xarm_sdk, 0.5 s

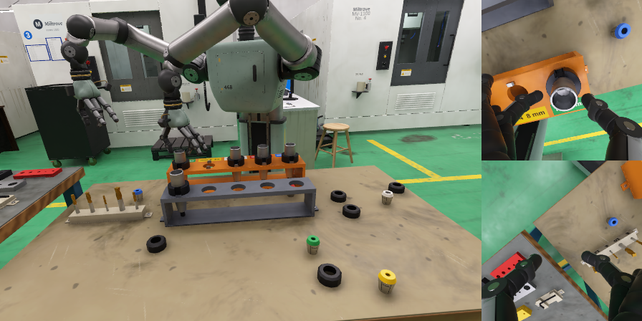R 478 -439 268, 1 1 -100, 12 99 1, 54, tips 0 -37 144, 23 102 129, 0 35 146, -23 101 131. L 399 -137 165, 0 0 -100, 9 -100 0, 52, tips 0 36 145, 23 -91 137, 0 -33 147, -23 -91 139. Base. Camera 1100 418 450, -85 -39 -36, -40 92 -5
right.set_servo_cartesian([478.0, -438.6, 267.5, 179.5, 0.3, 173.4])
right.set_gripper_position(362)
right.move_thumb(0.0, -36.6, 144.3)
right.move_index(23.0, 102.2, 128.9)
right.move_middle(0.0, 34.8, 146.2)
right.move_ring(-23.0, 100.7, 131.0)
left.set_servo_cartesian([398.7, -136.9, 165.4, 179.8, 0.0, 5.2])
left.set_gripper_position(352)
left.move_thumb(0.0, 36.4, 144.6)
left.move_index(23.0, -91.3, 137.5)
left.move_middle(0.0, -33.5, 146.8)
left.move_ring(-23.0, -90.7, 138.6)
base.move(0.0, 0.0, 0.0)

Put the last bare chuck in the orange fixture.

right.set_servo_cartesian([478.0, -438.4, 267.6, 179.5, 0.3, 173.4])
right.set_gripper_position(366)
right.move_thumb(0.0, -36.9, 144.4)
right.move_index(23.0, 102.3, 128.8)
right.move_middle(0.0, 35.9, 146.2)
right.move_ring(-23.0, 102.8, 128.8)
left.set_servo_cartesian([479.6, -84.9, 214.8, 179.9, 0.0, -4.7])
left.set_gripper_position(366)
left.move_thumb(0.0, 36.8, 144.6)
left.move_index(23.0, -102.0, 129.4)
left.move_middle(0.0, -35.2, 146.8)
left.move_ring(-23.0, -103.8, 128.0)
base.move(-0.1, -0.1, 0.0)
